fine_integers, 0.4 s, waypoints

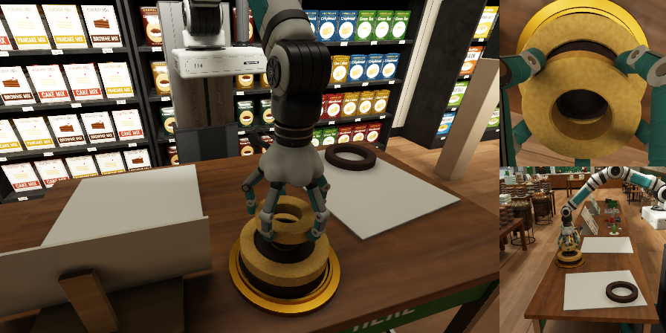R 707 -14 131, 0 0 -100, 62 78 0, 110, tips 0 -67 147, 58 -20 147, 37 49 147, -36 50 147, -57 -20 147. Base. Camera 1014 -205 431, -82 32 -48, 37 93 -1
70678,-1423,13112,-10330,-29663,28,11027,0,-6652,14688,5848,-1999,14713,3689,4904,14734,-3639,4960,14701,-5724,-1957,14665,0,0,0

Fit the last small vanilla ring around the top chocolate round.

70551,-1407,11360,-10329,-29658,4,9541,0,-6539,14693,5356,-1800,14701,3380,4519,14733,-3306,4572,14692,-5219,-1710,14646,-5,-15,0
